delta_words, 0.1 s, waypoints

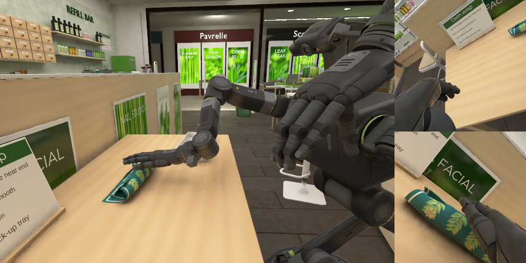R -161 343 652, -47 88 6, -88 -47 10, 29, tips 56 104 74, 27 143 97, 4 153 102, -18 145 97, -40 120 89. L 169 111 291, 0 100 0, 98 0 19, 96, tips 15 12 123, 21 -106 124, 4 -106 125, -13 -107 122, -28 -104 102. Base. Camera 350, 0 26 96, 100 1 0

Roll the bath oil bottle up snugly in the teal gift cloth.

R right 19 down 18 near 2 tipaway 0 open 1t500500500i500500500r500500500l500502496 L right 0 tipaway 0 B500500500
